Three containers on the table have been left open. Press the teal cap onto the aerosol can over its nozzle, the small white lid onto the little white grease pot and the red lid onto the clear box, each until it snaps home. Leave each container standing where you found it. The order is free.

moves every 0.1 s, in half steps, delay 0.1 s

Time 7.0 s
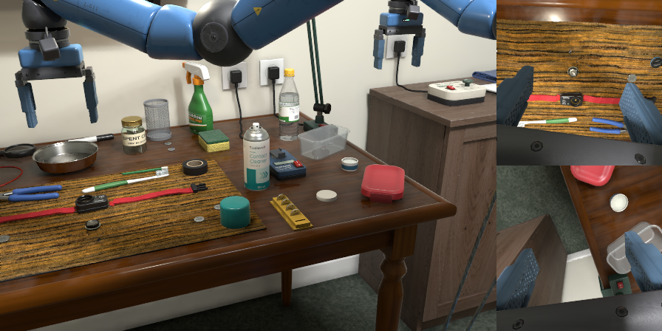C524 R595567559500600500402500482094e634534494 L416568454500600500402500481094e491527433

hold
R500504500 L500504500
R500514500e500516500 L500514500e500516500
R502528499e500532500 L502528499e500532500
R500540500e500542500 L500540500e500542500
R500550500e501544497 L498550501e502544499
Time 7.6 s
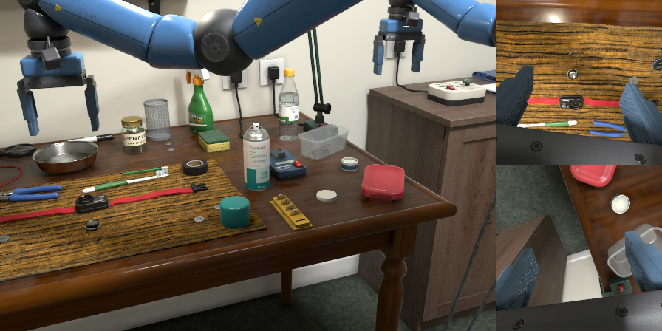C524 R595572559500600500402500482094e634537494 L416572454500600500402500481094e491531433

R500550500e501544497 L500550500e502544499
R500546500e502542499 L502544499e502542499
R502540499e500540500 L502538499e500540500
R501536497e500540500 L502536499e500540500
R500536500e500540500 L500538500e500540500
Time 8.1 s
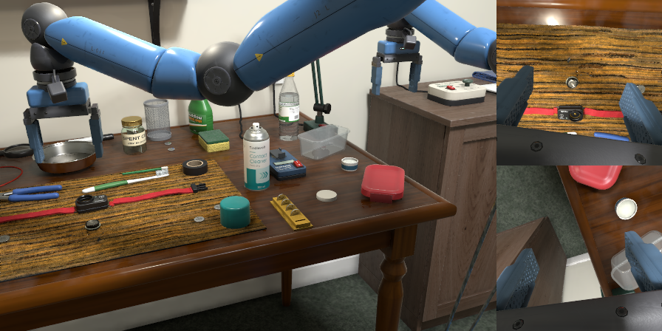C524 R595585559500600500402500482094e634549494 L416585454500600500402500481094e491543433

R500538500e500540500 L500540500e500540500
R500538500e500540500 L500538500e500540500
R500538500e500540500 L500536500e500540500
R500532500e499538503 L500530500e498538501
R502516499e499526503 L500516500e498526501
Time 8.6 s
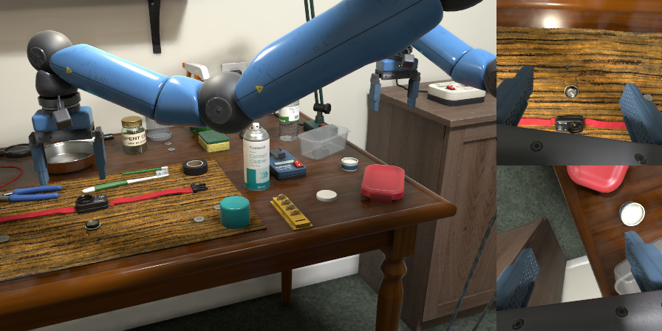C524 R595596559500600500402500482094e634561494 L416596454500600500402500481094e491554433

hold
hold
R499500498 L501500497
hold
hold
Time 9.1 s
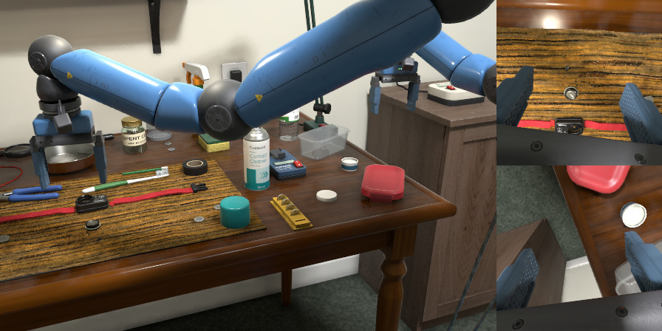C524 R595597559500600500402500482094e634564494 L416597454500600500402500481094e491557433

R501502502506502500500 L516504503503498501491
R501500504515506501500 L535510510508496504500
R502498506526510502500 L558516517515492506500
R501498508533512504500 L578518521519488506500
R502498506528510503500 L590522523519488506500
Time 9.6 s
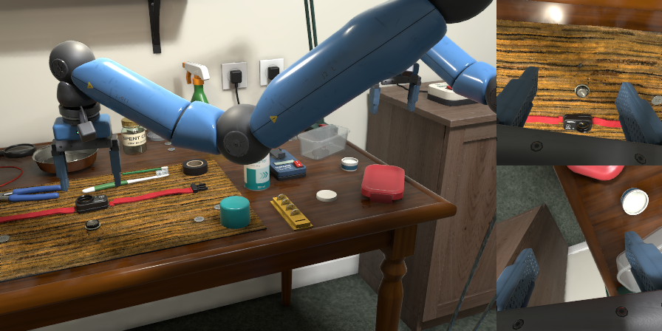C524 R595597560499599515401501487094e635568490 L426600457496600508403498477085e498567431

R501498504520508502500 L593524527521488508500
L595526528523488507500
L595526528521486508500
L593524529521486508500
L593524529523488507500
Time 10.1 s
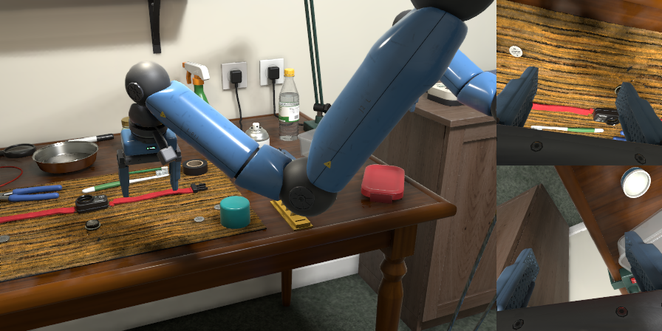C524 R595597561499596526400501492094e636574485 L451607465486595526407496464085e523588426

L595524526523488507500
L594522524521486508500
L594522524521488508500
L593522527521488508500
L588522526521488508500
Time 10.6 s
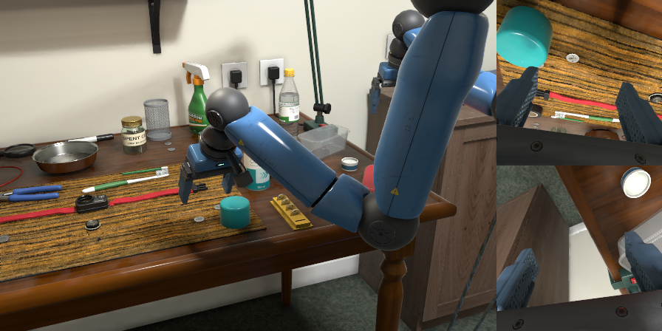C524 R595597561499597526400501492094e636574485 L478613472474586543412497452085e553599417

L583520521521490508500
L562514516516492505500
L532508508
L509504503503498501500
L501502502
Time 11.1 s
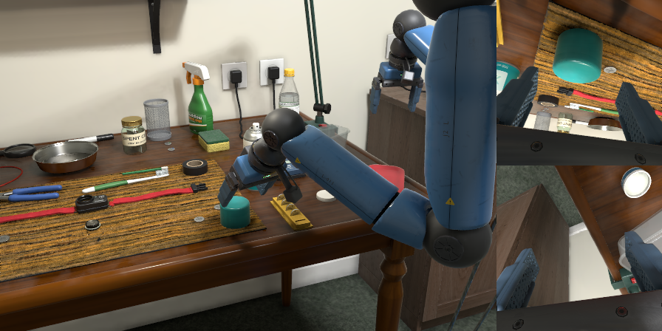C524 R595597561498596526400501492094e636574485 L494617477466579552416500445085e575599405

hold
hold
hold
hold
hold
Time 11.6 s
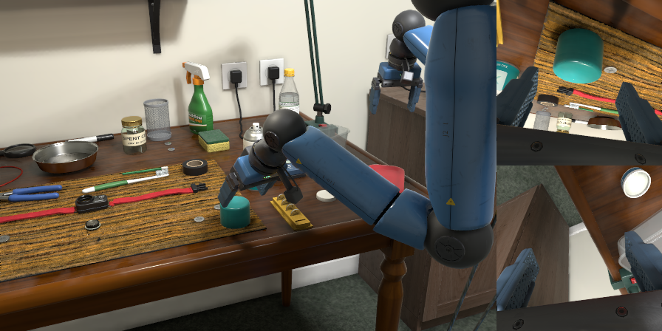C524 R595597561499597526400501492094e636574485 L494617477465578552417499445085e576599404

hold
R502500499
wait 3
L497510505502500499500
L495520512
L491528518
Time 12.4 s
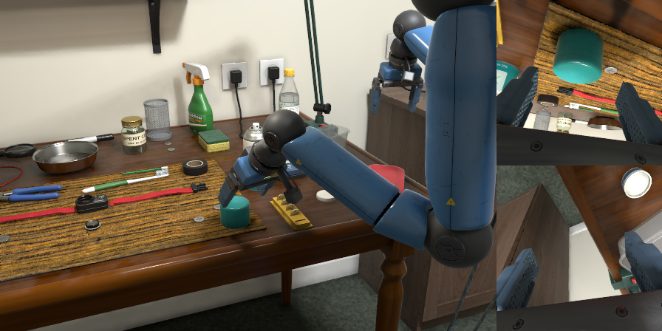C524 R595597561499597526400501492094e636574485 L494618477465578552417500445085e576599404

L487534523500500500497
L485536526
L485536524
L487530519
R499498498 L490520514502500499497
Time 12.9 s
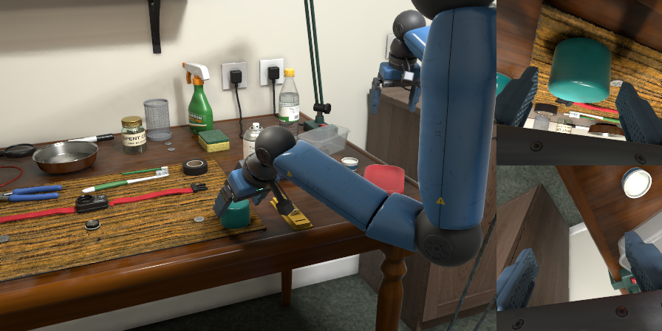C524 R595597561499597526400501492094e636574485 L490628484466578552417500445082e572600407

L496510508
L501502502500500500497
hold
L500500500500500500497
L500500500
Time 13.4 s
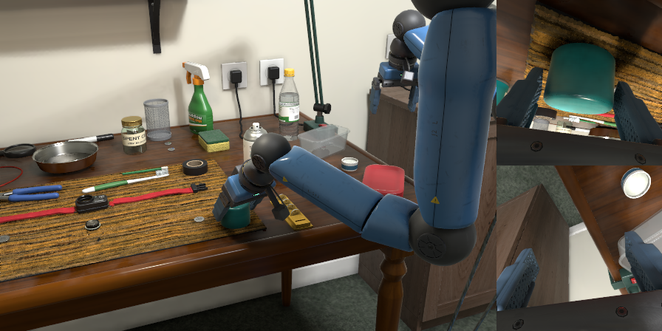C524 R595597561499597526400501492094e636574485 L489630485466578553417501445076e571600407

L499500498500500500497
hold
L502498499500500500497
hold
L500500500500500500497
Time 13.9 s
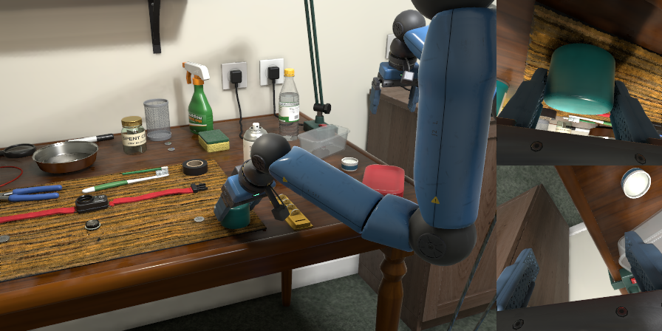C524 R595597561499597526400501492094e636574485 L489630485466578553417501445067e571600407

hold
L500496500500500500497
L500482500
L503466503500500500497
L513442519
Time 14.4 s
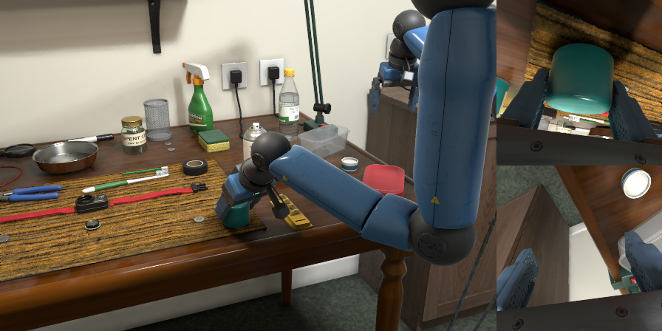C524 R595597561499597526400501492094e636574485 L489629485466578553417501445063e571600407

L524424536500502500497
L533418548
L534418554500504500500
L534418558500506500497
L530418560500506500500
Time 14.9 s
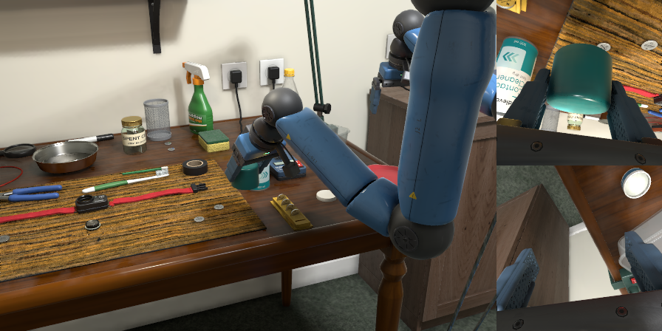C524 R595597561499596526400501492094e636574485 L495609496467578553416500446061e564600413

L527420563500508500500
L522424568500508500500
L517436579500508500500
L510452589500508500500
L502474596502506499500
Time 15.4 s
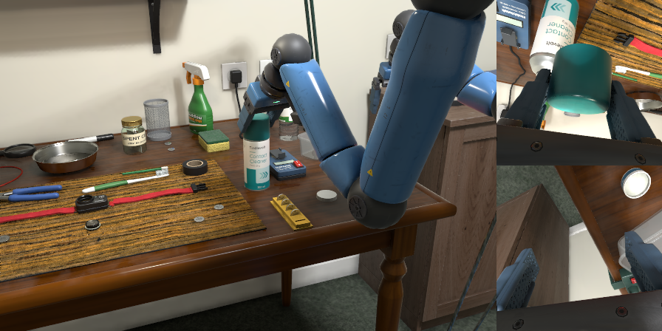C524 R595597561499596526400501492094e636574485 L502587517470578555412500453060e550595438

L499494593502504499500
L497506568
L497512537500502500500
L500508513
L501502502
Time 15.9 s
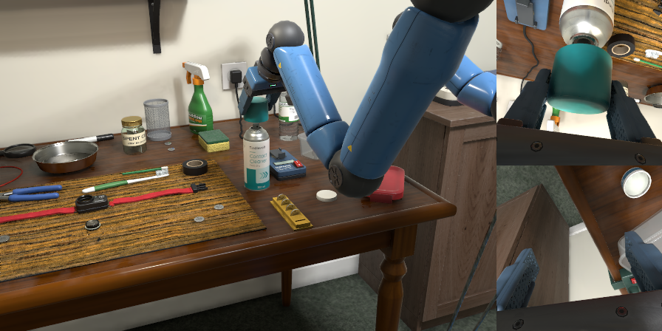C524 R595597561499597526400501492094e636574485 L502586535472578556411500455060e547591447

hold
hold
L500516500500500500490
L500532500500500500490
L499540498500500500490
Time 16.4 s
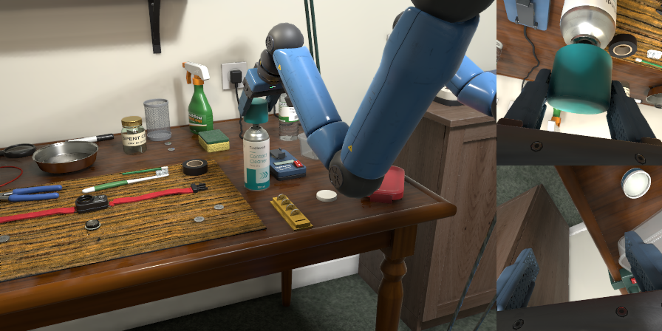C524 R595597561499597526400501492094e636574485 L502588536472578556411500455060e547591447

L499540498
L501532497
L502520499500500500490
L500510500500500500490
L500504500500500500490
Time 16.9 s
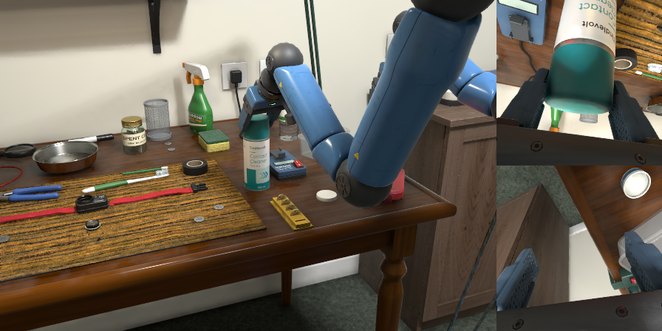C524 R595597561499597526400501492094e636574485 L502597535472578556411500455064e549593442

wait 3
L500504500
hold
hold
L500512500497500499500
L500520500495500497500
L501530497492500496500
L501540497490500495500
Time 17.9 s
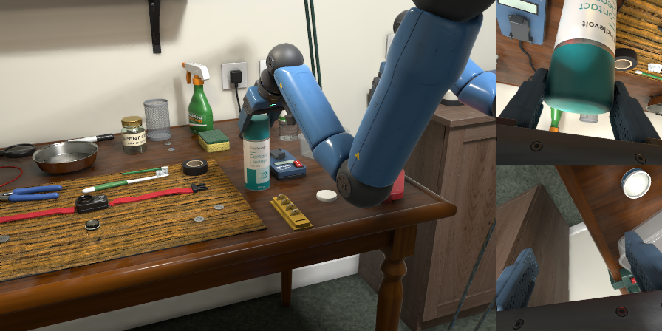C524 R595597560498596526400501492094e636574485 L502597535472578556411500455066e549593442

L501548497487500494500
L501554497485500492500
L501554497
hold
R494504508
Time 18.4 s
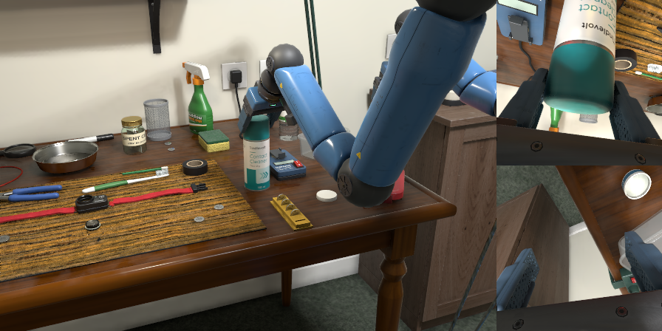C524 R595596560498596527400500492094e636574485 L502597535472578556411500455066e549593442

hold
L501552497
L502542499487500494500
L500530500492500496500
L500518500495500497500
L500506500500500500521
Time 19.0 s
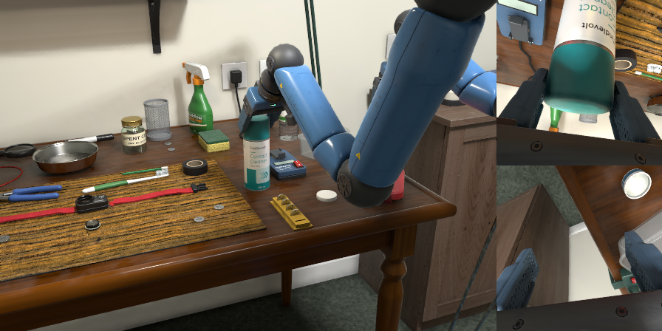C524 R595597560498596526400501492094e636574485 L502597535472578556411500455066e549594442

L500504500
hold
hold
hold
hold
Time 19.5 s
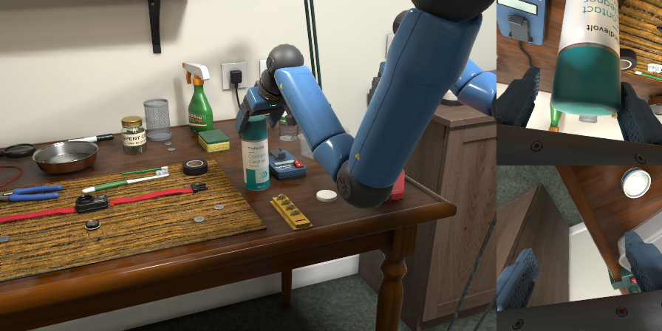C524 R595597561498596526400501492094e636574485 L502597535472578556411500455087e550594442

R502502499502500499500 L500500500
R514502498504502499500 L500486500
R530504495506502500500 L502468499499500498477
R556506490511504501500 L509444489
R577508485515506501500 L517438474497502499500
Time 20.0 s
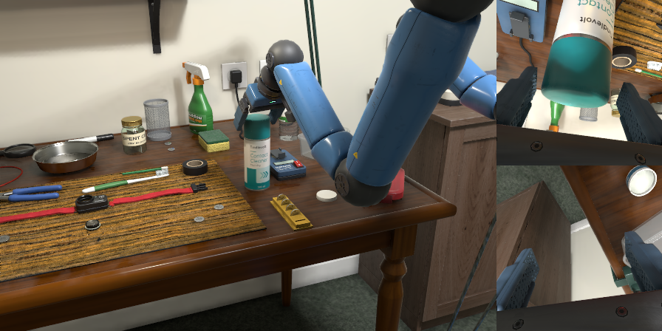C524 R598597560499596529400501493094e638576483 L502594535472578556411500455087e549593443

R585508483517506501500 L535480451493506498500
R583508484515506501500 L549530431491508497500
R561506488511506501500 L559562435486510496500
R539504491508504499500 L566572449484514495500
R518504496 L569580467481516494500
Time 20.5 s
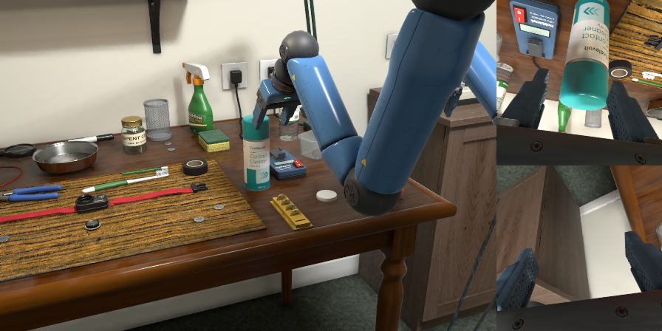C524 R619599557499591542400500498094e650588472 L513594522477582552408499460064e553596436

L574582480479516494500
R499500503500500500500 L576582488479516494500
L577580490481514494500
R500500500 L575576490483514493500
L569572492485512494500
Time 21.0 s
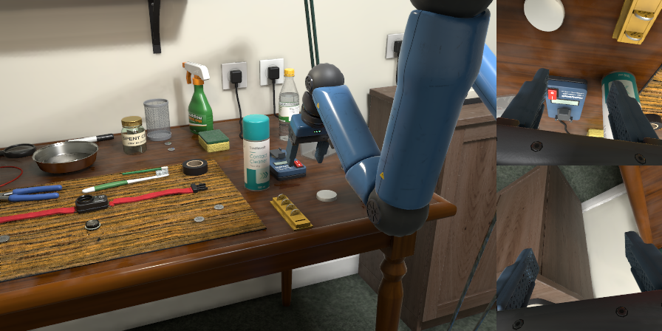C524 R621600556500590543400500499094e652589470 L535618516490592537403499476064e562599425

L553554493490508495500
L532534496494506496500
L514516498497502499500
hold
hold
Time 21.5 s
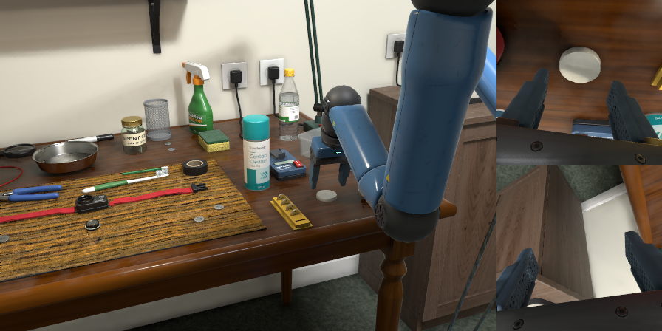C524 R621600556500590543400500499094e652589470 L545629515494595531402500481064e563600423

L500498500
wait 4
R500500500
hold
hold
L501510504
L500520506
L499524509
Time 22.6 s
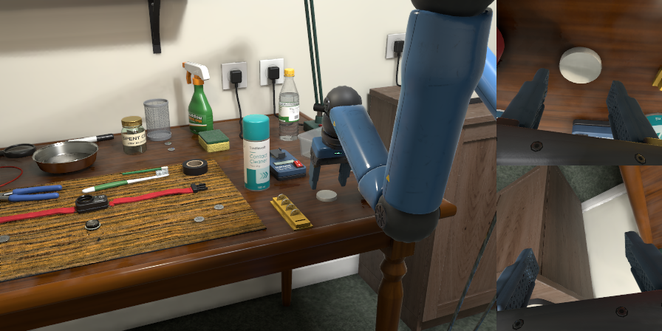C524 R621600556500590544400500499094e652589470 L545630515494595531402500481064e563600423

L499526509
L498522507
L499518504
hold
hold
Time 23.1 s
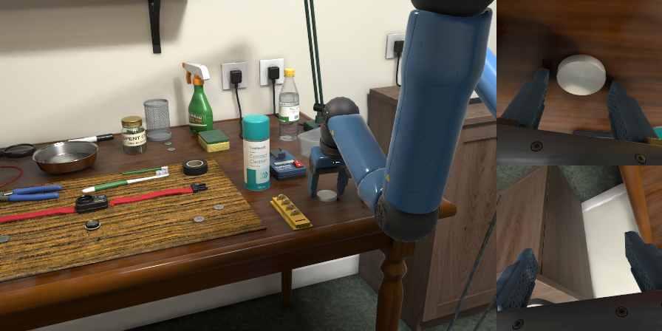C524 R621600556500590543400500499094e652589470 L545636517494595531402500481064e563599423

hold
L500500500500502500480
hold
hold
hold
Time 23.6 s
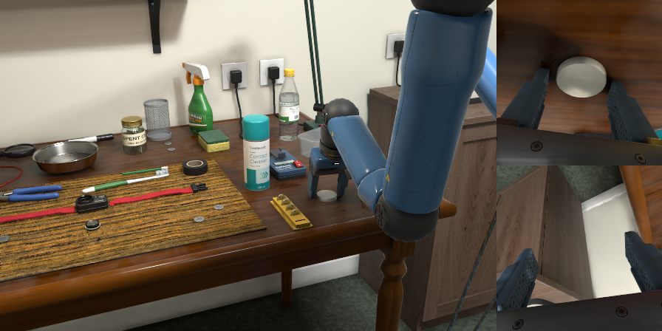C524 R621600556500590543400500499094e652589470 L545637517494595531402500482064e563599423

hold
hold
hold
hold
L500492500
L500480500
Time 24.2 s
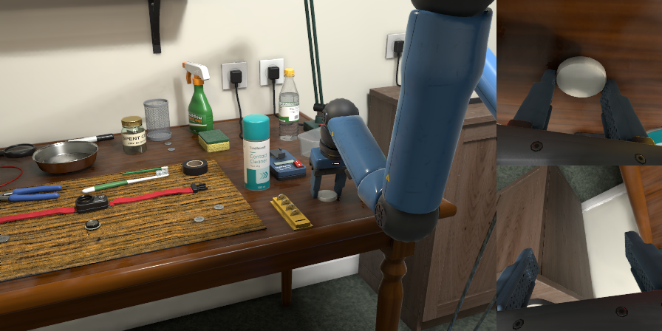C524 R621600556500590543400500499094e652589470 L545636517494595531402500482050e563599423

L509470514
L523466537499504503500
L534470560498508507500
L541480575498510507500
L546486582500512506500
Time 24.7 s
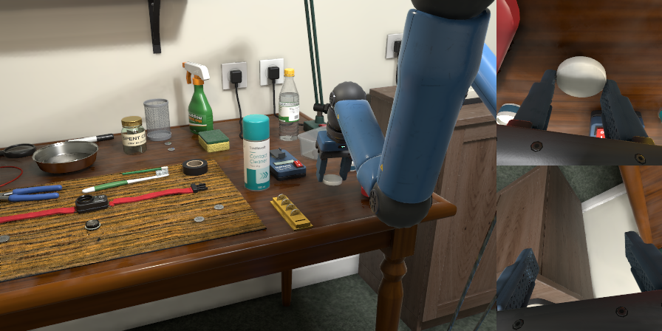C524 R621600556500590544400500499094e651589470 L551629527493595530401497486050e563598432

L546486582500512506500
L546486582500512506500
L546486582501512508500
L544486578501510508500
L541488575502510506500
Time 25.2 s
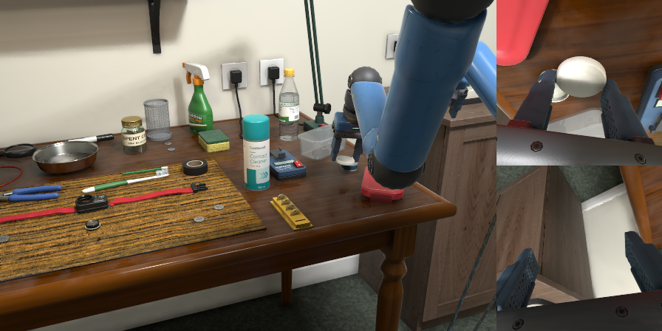C524 R621600556500590544400500499094e651589470 L563626550489595530401489497050e566590453

L534494560501508504500
L521504537501506504500
L508506518
L504502505
hold
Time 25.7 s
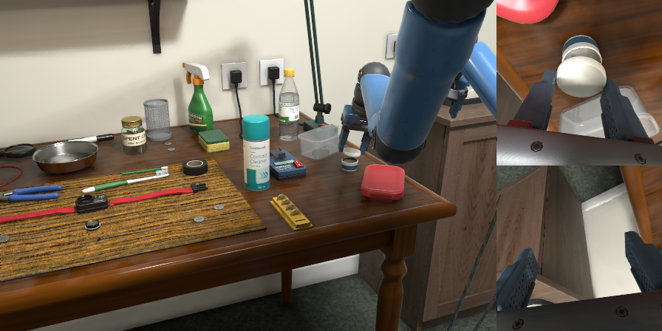C524 R621600556500590543400500499094e652589470 L569625562487594531401486502050e570583465

hold
hold
L500508500
L497514499
L497516499
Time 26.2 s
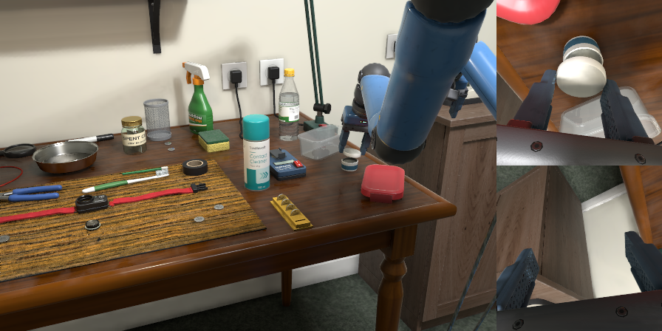C524 R621600556500590543400500499094e652589470 L569627562488594531401486502050e570583465

L500514500499500498500
L500512500
L500512500
L497508499
L496502499
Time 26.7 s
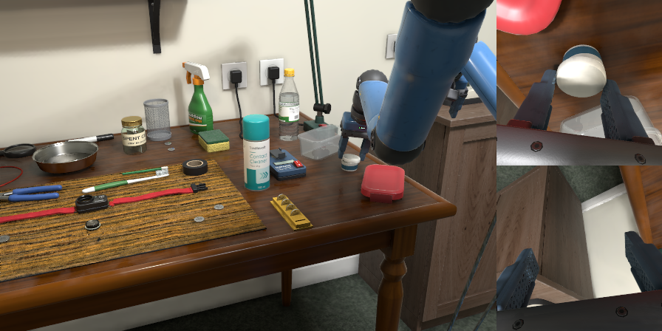C524 R621600556500590543400500499094e652589470 L569631562488594531401487502050e570583465

L494498500
L494498500500500500490
L496502499500500494500
L496504501499500485500
L496504501500500481500
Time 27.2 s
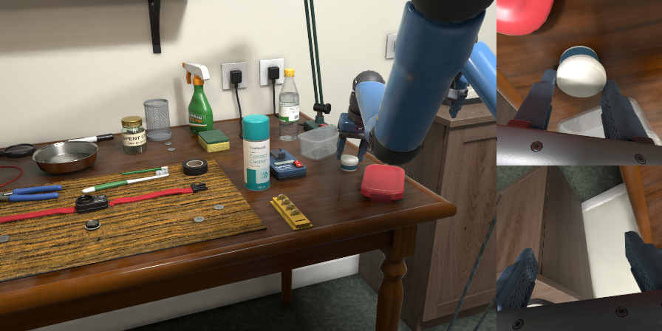C524 R621600556500590543400500499094e652589470 L568631562492595531400490502050e569583465

L497504499501500483500
L499506498499500490500
L500506500
L502504499
hold
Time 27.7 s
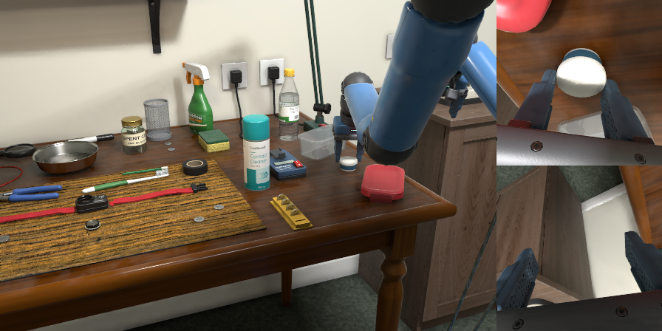C524 R621600556500590544400500499094e652589470 L567632562501595531400500502050e566583465

hold
L499512498
L499520498497500499500
L499530498496500499500
L501542496494500500500
L501550496
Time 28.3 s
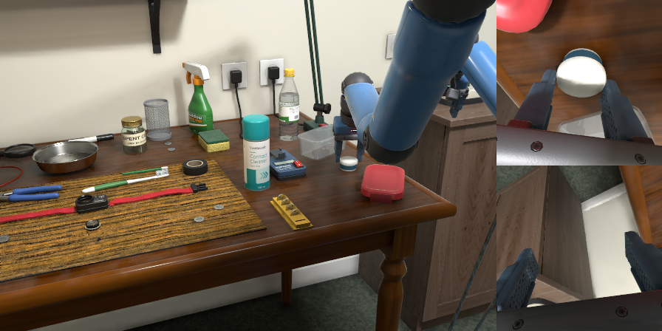C524 R621599555500590544400500499094e652589470 L567632562501595531400500502050e566582466

L501556496492500501500
L501556496
R497506511
hold
hold
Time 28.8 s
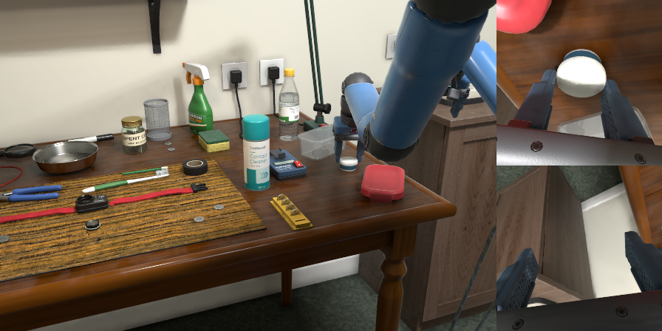C524 R621599555500590544400500499094e652589470 L567632562501595530400500502050e566582466

L501544496496500499500
L501530497
L501518497497500499500
L501508497502500499512
L502504499
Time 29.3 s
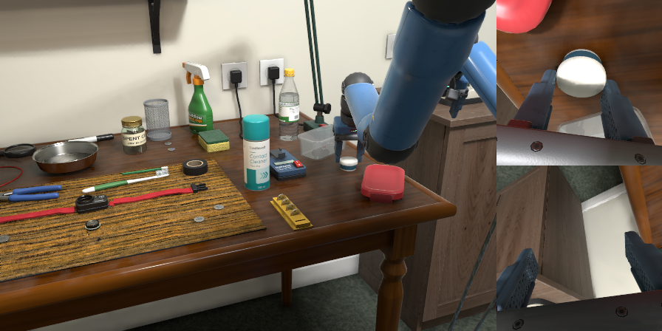C524 R621600556500590544400500499094e651589470 L567633562501595530400500502050e566583465

hold
hold
hold
hold
L500498500
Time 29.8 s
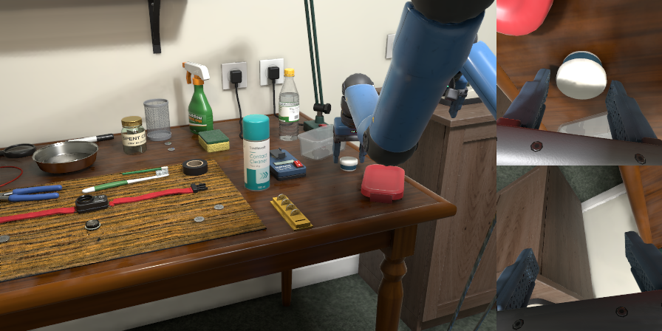C524 R621600556500590544400500499094e651589470 L568633562501595531400500502062e566583464

L499486498
L500472494
L502460474500504500500
L505458450500508500500
L507476426502510499500
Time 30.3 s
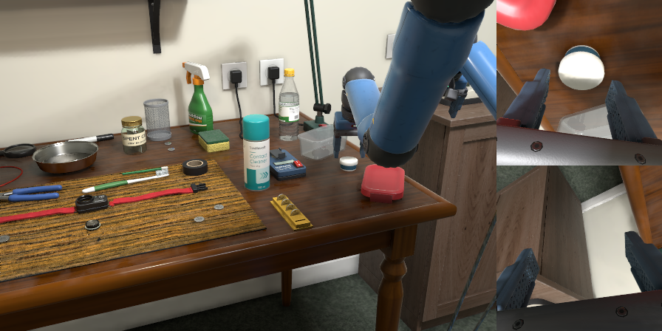C524 R621600557500590543400500499094e651589470 L568627560501595531400500503062e566584463

L509494411504512499500
L510502402502512499500
L510502402502512499500
L510502402502514499500
L510504402502514499500
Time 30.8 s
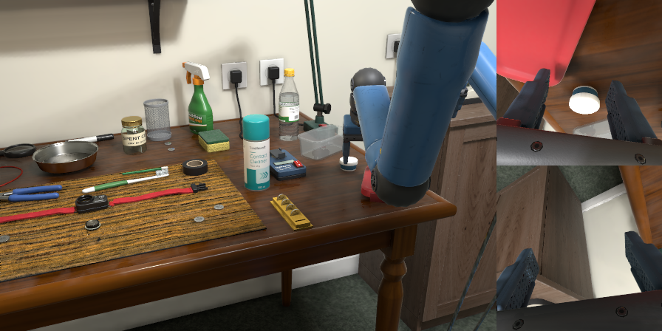C524 R621600556500590543400500499094e651589470 L570624536506594533401501514062e566595441

L513504403502512499500
L513504403502512499500
L510502406502512499500
L508502415503512501500
L507502437502510499500
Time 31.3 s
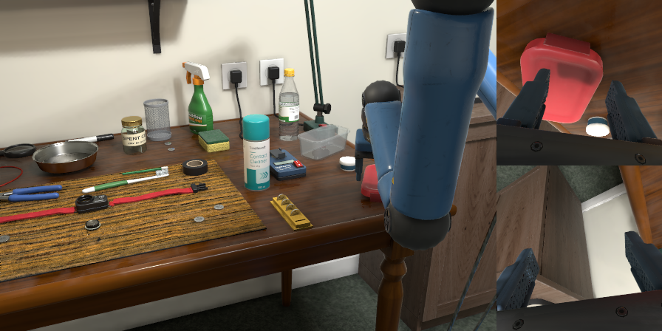C524 R621600556500590543400500499094e651589470 L573625510510593535403501526062e565600415

L504502461
L501500483500502500500
L501500496
hold
hold
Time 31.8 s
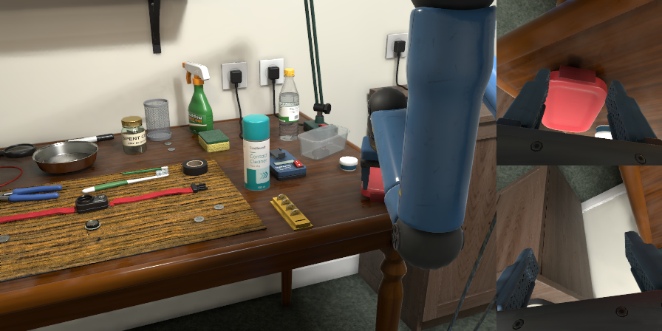C524 R621600556500590543400500499094e651589470 L574625500512593536405500531062e565600405

L501512502
L502522506
L503526510
L504528513
L504528513
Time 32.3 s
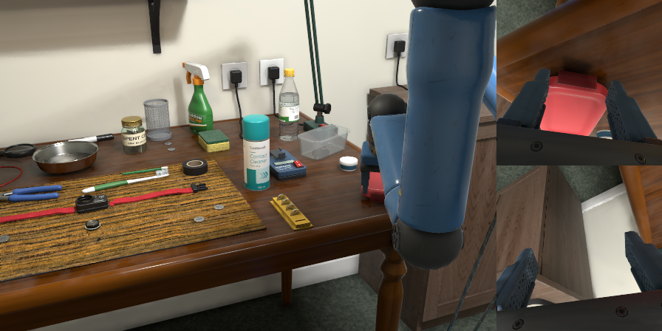C524 R621600556500590544400500499094e651589470 L575630501512593535405500531062e565600405

L504526511
L506522511
L505518509
L501510504
L500504500
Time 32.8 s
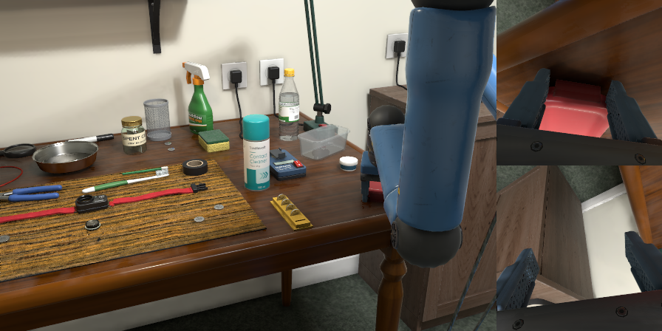C524 R621600556500590544400500499094e651589470 L576636504512593535405500531062e565600406

hold
L500498500500500500494
hold
L500500500
hold
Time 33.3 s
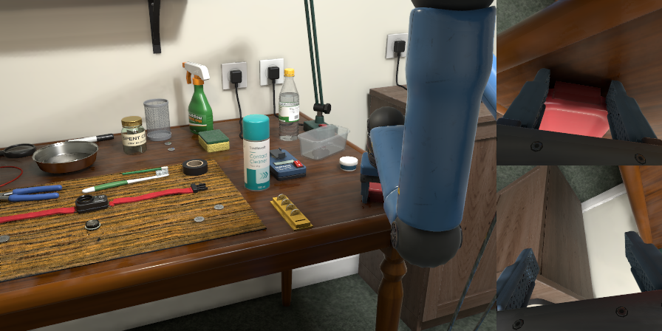C524 R621600556500590544400500499094e651589470 L576636504512593535405500531062e565600406

hold
L500500500500500500494
hold
L500500500500500500494
hold
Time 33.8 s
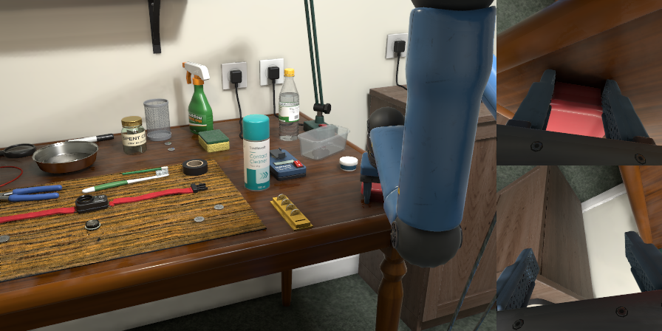C524 R621600556500590544400500499094e651589470 L576636504512593535405500531051e565600406

L500498500500500500494
hold
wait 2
L499482498
L499462503
L488442523500504500500
